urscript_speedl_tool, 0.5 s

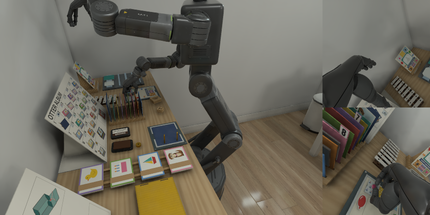R -224 597 1084, 0 100 0, -97 0 -24, 1, tips 18 34 106, 19 57 108, 6 44 67, -10 41 60, -22 41 54. L -396 151 1054, 0 100 5, 98 1 -19, 96, tips 15 12 123, 21 -106 124, 4 -106 125, -13 -107 122, -28 -104 102. Base. Camera 1419, -3 54 84, 100 5 0

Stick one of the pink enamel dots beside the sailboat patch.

speedl(in_tool([-0.008, 0.003, 0.030, -0.01, -0.01, -0.02]), a=5) # right
rq_move(255) # right
set_thumb([0.000, 0.000, 0.000]) # right
set_index([0.000, 0.000, 0.000]) # right
set_middle([0.000, 0.000, 0.000]) # right
set_ring([0.000, 0.000, 0.000]) # right
set_little([0.000, 0.000, 0.000]) # right
speedl(in_tool([0.000, 0.000, 0.000, 0.00, 0.00, 0.00]), a=5) # left
rq_move(0) # left
set_thumb([0.000, 0.000, 0.000]) # left
set_index([0.000, 0.000, 0.000]) # left
set_middle([0.000, 0.000, 0.000]) # left
set_ring([0.000, 0.000, 0.000]) # left
set_little([0.000, 0.000, 0.000]) # left
set_base([0.000, 0.000, 0.000])
